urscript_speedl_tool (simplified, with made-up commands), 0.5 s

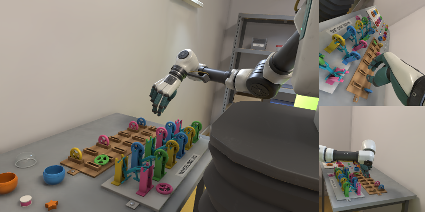R 27 253 864, -26 96 12, -47 -2 -89, 17, tips 15 31 124, 24 63 125, 6 63 125, -10 40 66, -22 39 60. Base. Camera 359, 3 26 96, 100 -10 0

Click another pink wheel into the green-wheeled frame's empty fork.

speedl(in_tool([-0.118, 0.044, 0.085, 0.02, -0.31, -0.03]), a=5)
rq_move(210)
set_thumb([0.000, 0.000, 0.000])
set_index([0.000, 0.000, 0.000])
set_middle([0.000, 0.000, 0.000])
set_ring([0.000, 0.000, 0.000])
set_little([0.000, 0.000, 0.000])
set_base([0.000, 0.000, 0.000])
